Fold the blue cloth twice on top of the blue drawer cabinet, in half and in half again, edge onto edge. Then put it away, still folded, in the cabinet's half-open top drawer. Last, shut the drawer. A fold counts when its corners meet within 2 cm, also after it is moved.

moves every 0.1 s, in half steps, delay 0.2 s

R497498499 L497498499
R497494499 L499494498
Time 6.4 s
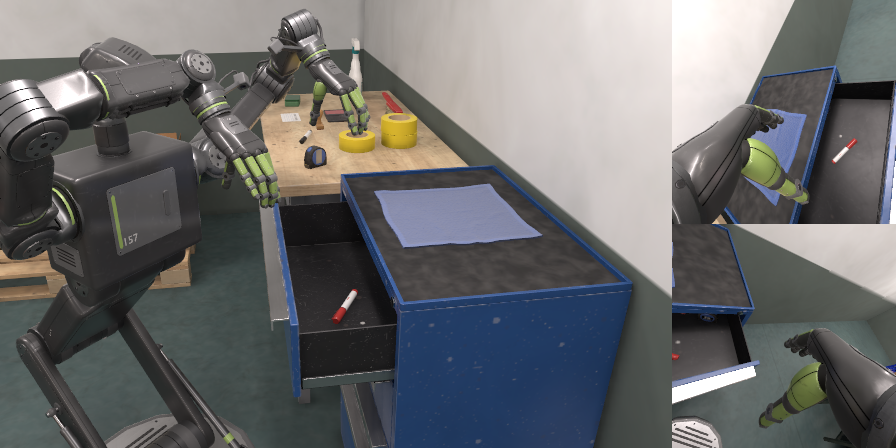C524 R462594496501600500581499441096t515488623i521606624m504606625r487607622l472604602e392550451 L499586568499600500419499559096t515512623i521394624m504394625r487393622l472396602e458577643

R497482499e501484502 L499482498e500486500
R499466498e503468501 L497466499e500468500
R499452498e501456502 L497452497e500456500
R499448498e501454504 L499446496e499452498
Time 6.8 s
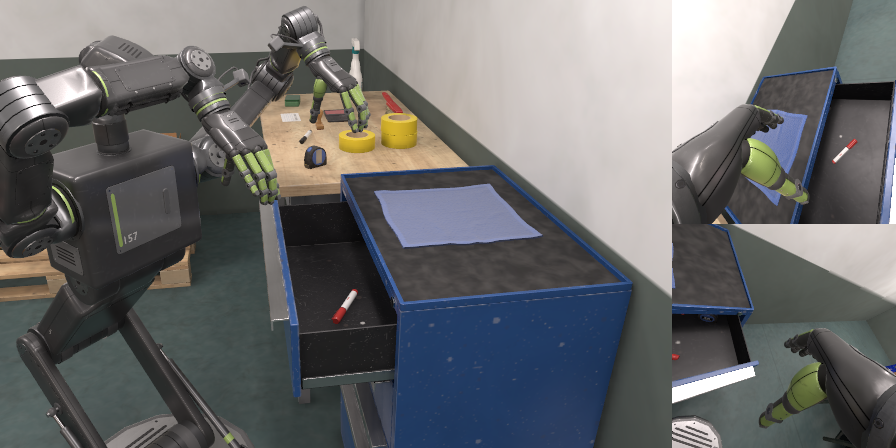C524 R461591496501600500581499441096t515488623i521606624m504606625r487607622l472604602e392549451 L499584568499600500419499559096t515512623i521394624m504394625r487393622l472396602e458576643

R497450499e501456502 L499448498e499454498
R497456499e501458502 L497456499e500460500
R497460499e501460502 L497458499e501462502
R497460499e501460502 L497458499e501462502
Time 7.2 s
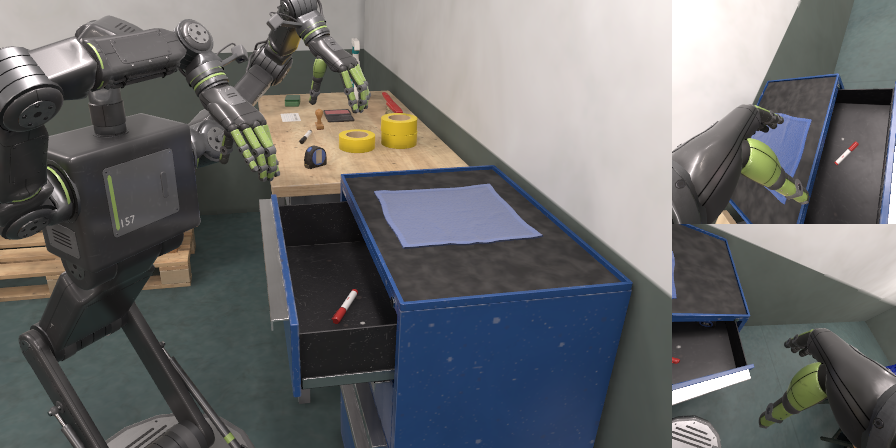C524 R462582496501600500581499441096t515488623i521606624m504606625r487607622l472604602e392540451 L499574568499600500419499559096t515512623i521394624m504394625r487393622l472396602e458566642

R497460499e501460502 L497458499e501462502
R497462497e503460501 L497460499e503464501
R497468497e504460499 L497468499e505470502
R499480498e504472499 L497482499e506484504
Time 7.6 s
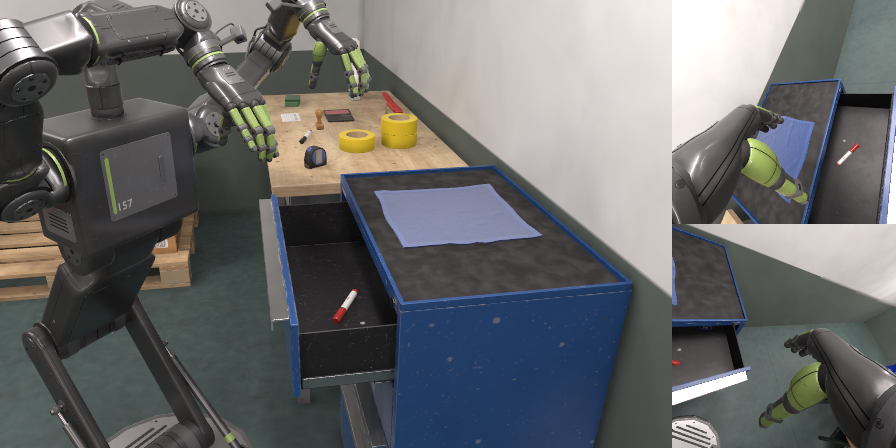C524 R462572496501600500581499441096t515488623i521606624m504606625r487607622l472604602e392531451 L499564568499600500419499559096t515512623i521394624m504394625r487393622l472396602e458557642

hold
L497498499
hold
hold
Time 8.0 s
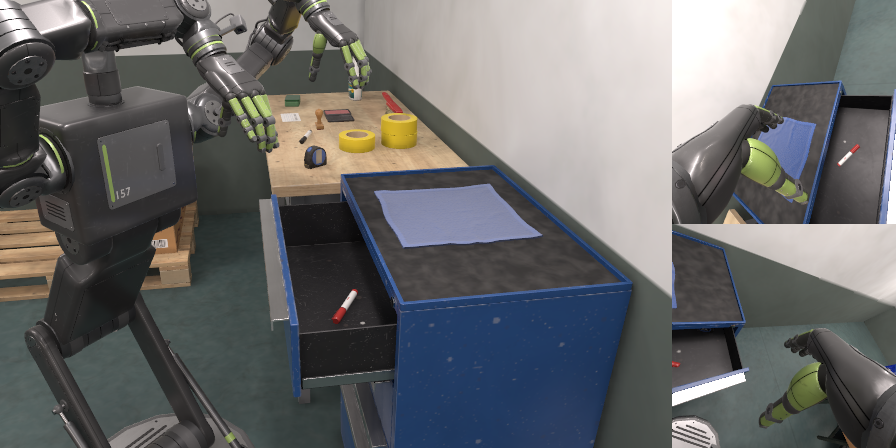C524 R462569496501600500581499441096t515488623i521606624m504606625r487607622l472604602e392525451 L500562568499600500419499559096t515512623i521394624m504394625r487393622l472396602e459553643

hold
R496498500 L499498498
L505498502498498501500
R497498499 L513500506496496500500
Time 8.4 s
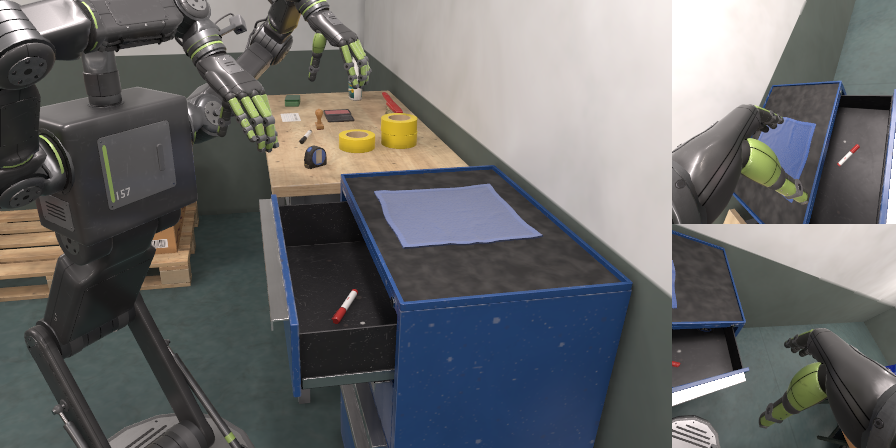C524 R462569496501600500581499441096t515488623i521606624m504606625r487607622l472604602e392525451 L499561568499600500419499559096t515512623i521394624m504394625r487393622l472396602e458552643

L523504510494492500500e502514506
L534508515492490501500e501518508
L544512520488488502500e505528509
L552520525486486503500e510536509
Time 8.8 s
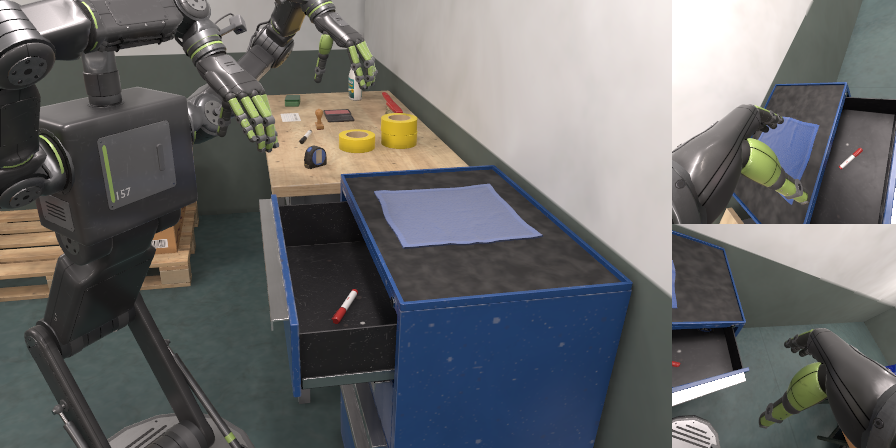C524 R462569496501600500581499441096t515488623i521606624m504606625r487607622l472604602e392525451 L504562570499600497417501556096t515512623i521394624m504394625r487393622l472396602e459554644

L562528528488484502500e510538509
L568534527488482502500e514542508
L572544526487482505500e517544504
L574552525489482504500e522548500
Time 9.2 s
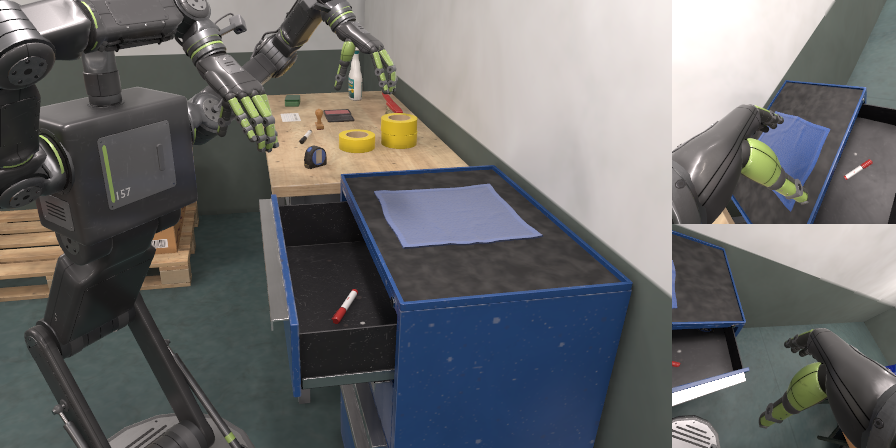C524 R462569496501600500581499441096t515488623i521606624m504606625r487607622l472604602e392525451 L516568575497599487411504546096t515512623i521394624m504394625r487393622l472396602e461561646

L575562523491482504500e523550498
L575568516493482503500e527546492
L575576510497484503500e528544489
L570580503501488502500e533540485
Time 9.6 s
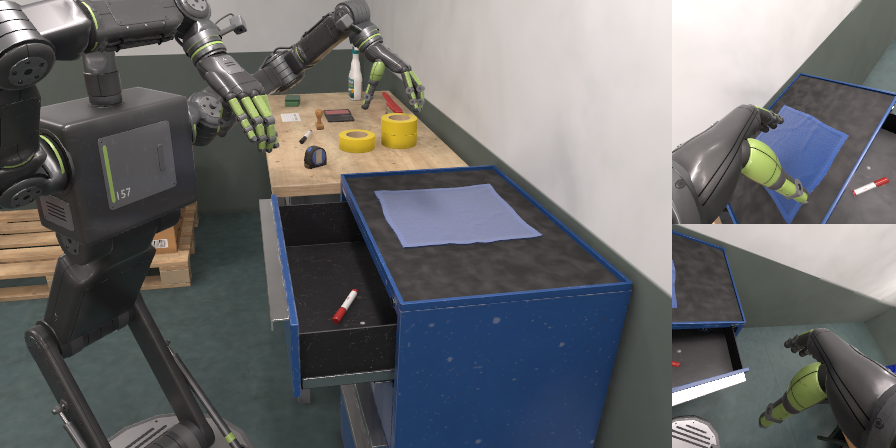C524 R462569496501600500581499441096t515488623i521606624m504606625r487607622l472604602e392525451 L531579579496598479406503535096t515512623i521394624m504394625r487393622l472396602e465571646

L568582498503490501500e531538482
L561580492504490500500e532532477
L554580486507492502500e531530475
Re503496503 L549572483510496498500e530522473
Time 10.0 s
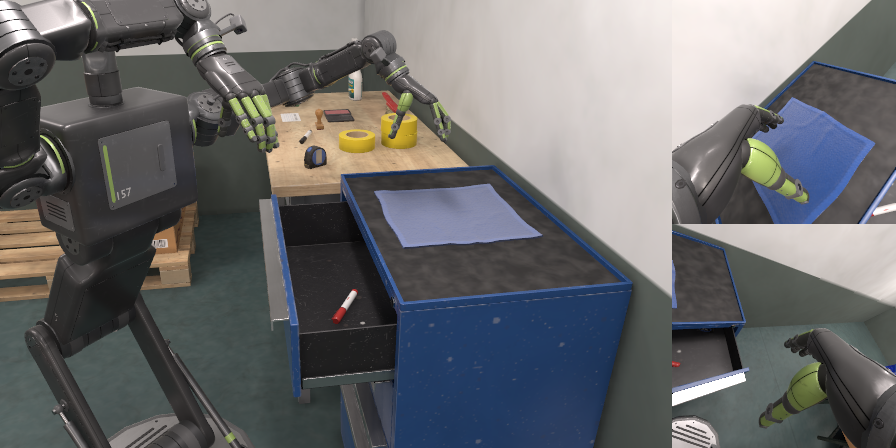C524 R462569496501600500581499441096t515488623i521606624m504606625r487607622l472604602e392525451 L549599580495597478403501525096t515512623i521394624m504394625r487393622l472396602e472581642

L544568481512498498500e530520473
Re503504503 L539558479513498495500e528514472
L531556480516500496500e526512473
L528542483515502494500e523508476
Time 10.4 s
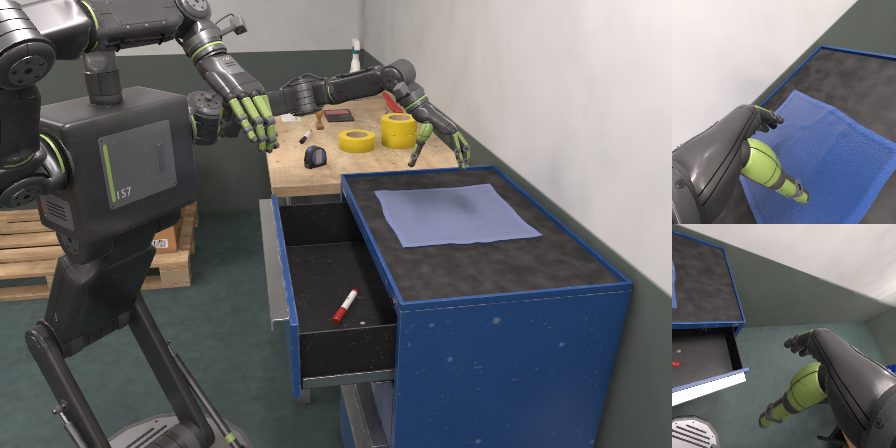C524 R462569496501600500581499441096t515488623i521606624m504606625r487607622l472604602e392525451 L560615577496599485403499522096t515512623i521394624m504394625r487393622l472396602e479586637

L523536483513502495500e521504477
L518526487510502494500e516502481
L513518489509502495500e512500487
L508514493507500497500
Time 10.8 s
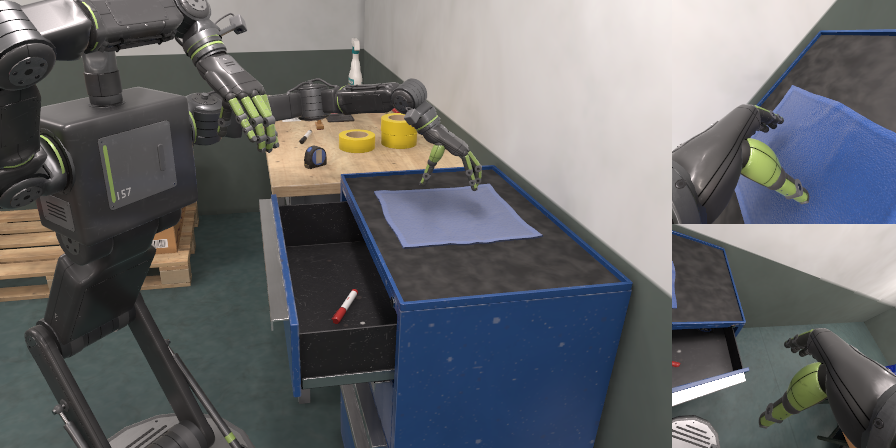C524 R462569496501600500581499441096t515488623i521606624m504606625r487607622l472604602e392525451 L566624573499600495403500524096t515512623i521394624m504394625r487393622l472396602e484588631

L505506496504500499500
hold
hold
hold
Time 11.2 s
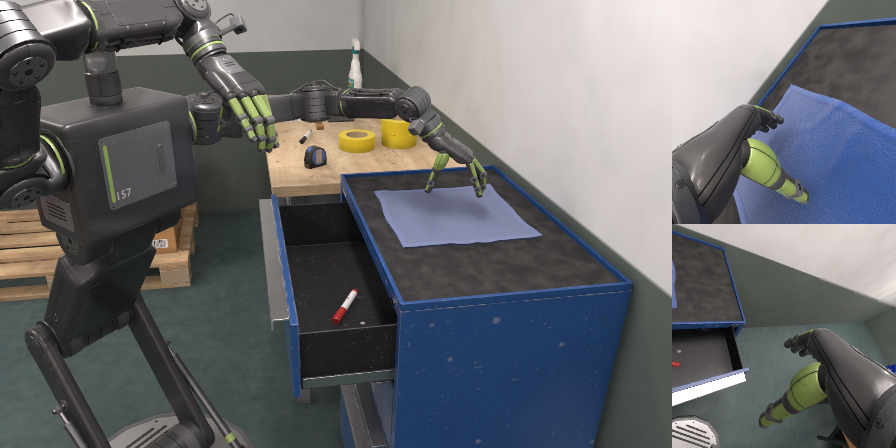C524 R462569496501600500581499441096t515488623i521606624m504606625r487607622l472604602e392525451 L569627572501600500403501525096t515512623i521394624m504394625r487393622l472396602e486588628

hold
hold
L495494498
L493494498
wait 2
L497496499
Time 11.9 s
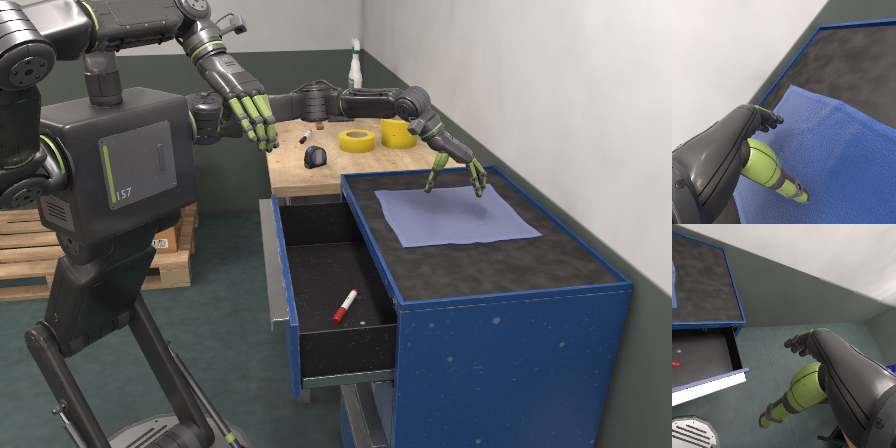C524 R462569496501600500581499441096t515488623i521606624m504606625r487607622l472604602e392525451 L568627572501600499403501525096t515512623i521394624m504394625r487393622l472396602e486588628

hold
L497510499
L496536500
L496552500
L496554501
L498544501
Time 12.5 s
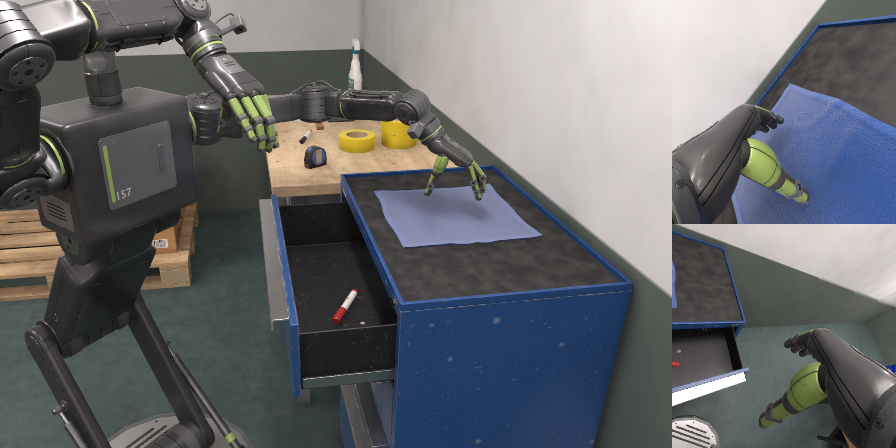C524 R462569496501600500581499441096t515488623i521606624m504606625r487607622l472604602e392525451 L568631572501600499403501525096t515512623i521394624m504394625r487393622l472396602e486589629

L497534499
L497520499
hold
L496498500
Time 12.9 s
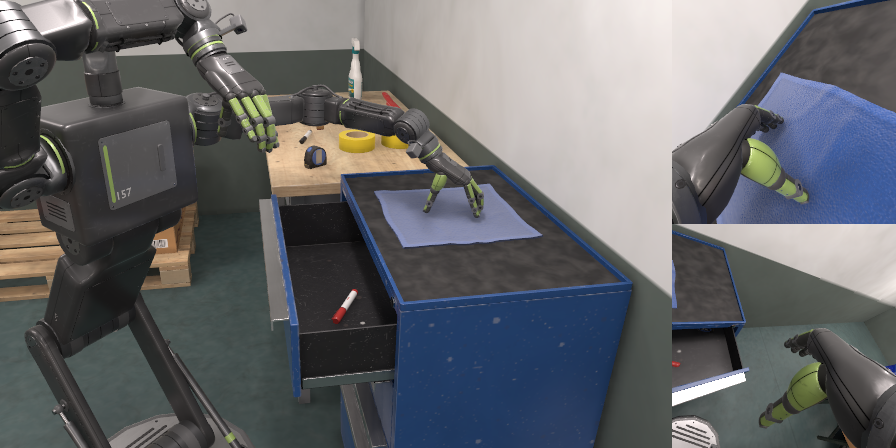C524 R462569496501600500581499441096t515488623i521606624m504606625r487607622l472604602e392525451 L568641572501600499403501525096t515512623i521394624m504394625r487393622l472396602e485591629

hold
hold
L497500499
L497504499
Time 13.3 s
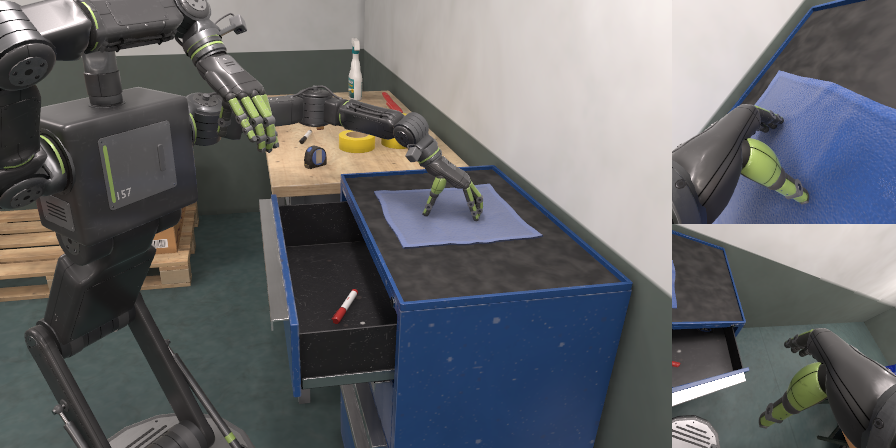C524 R462569496501600500581499441096t515488623i521606624m504606625r487607622l472604602e392525451 L568642572501600499403501525096t515512623i521394624m504394625r487393622l472396602e485591629

hold
hold
L493500477
L489500455
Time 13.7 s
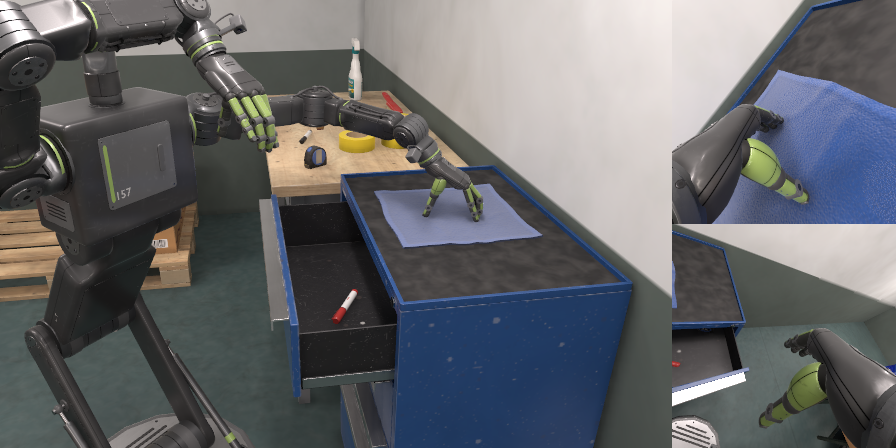C524 R462569496501600500581499441096t515488623i521606624m504606625r487607622l472604602e392525451 L568643572501600499403501525096t515512623i521394624m504394625r487393622l472396602e485591629

L488500440
L486500435500498500500
L485500433
L485500433499498498500t502499500e522504464
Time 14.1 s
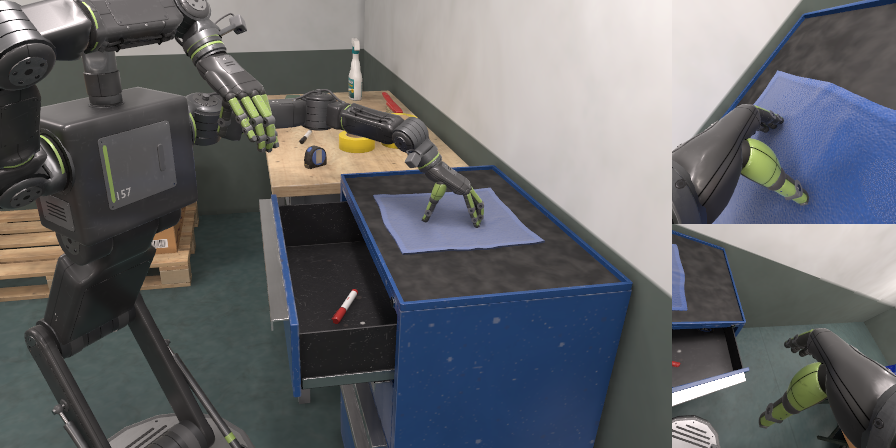C524 R462569496501600500581499441096t515488623i521606624m504606625r487607622l472604602e392525451 L566643563501600499403501524096t514513623i521394624m504394625r487393622l472396602e488592625

L485500433
L485500437500498500500t502499501
L489500461
L494500485
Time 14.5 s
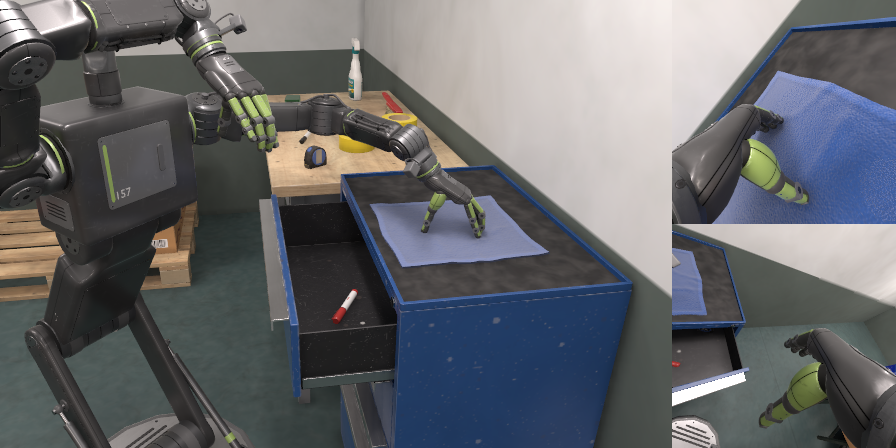C524 R462569496501600500581499441096t515488623i521606624m504606625r487607622l472604602e392525451 L564643549502600499403502523096t515513622i521394624m504393625r487393622l472396602e492594618

Lt502498501
hold
R501502502t500505501i500495501m500494500r500494500l500496502 L497496499502500499500t501488502i500505501m500506500r500506500l500504502
R528526506503492497500t500512501i500488501m500488500r500488500l500491505 L501472497505506496500i500512501m500512500r500512500l500509505
